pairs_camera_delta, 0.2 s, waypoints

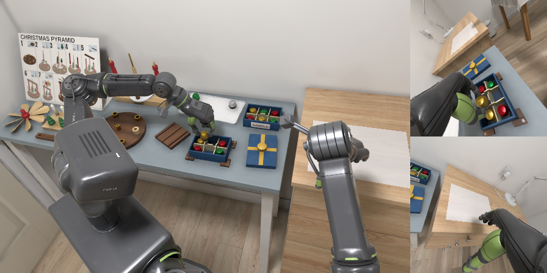R 305 76 740, 11 68 72, 71 -56 42, 96, tips 15 -12 123, 21 106 124, 4 106 125, -13 107 122, -28 104 102. L -2 -10 1072, 14 69 72, -97 -6 24, 15, tips 15 -25 124, 15 -65 125, 6 -44 69, -10 -41 62, -21 -39 56. Base. Camera 848, -11 -68 -72

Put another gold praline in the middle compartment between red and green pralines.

R: position x=+0 y=+0 z=+0 rotation rx=+0.0 ry=+0.0 rz=+0.0 | L: position x=+10 y=+28 z=-16 rotation rx=+0.2 ry=+4.0 rz=+3.8 grip=-15 thumb thumb_x=+0 thumb_y=-3 thumb_z=-1 index index_x=+0 index_y=+3 index_z=-1 middle middle_x=+0 middle_y=+0 middle_z=+0 ring ring_x=+0 ring_y=+0 ring_z=+0 little little_x=+0 little_y=+0 little_z=+0 | base forward=+0 left=+0 turn_left=+0.0
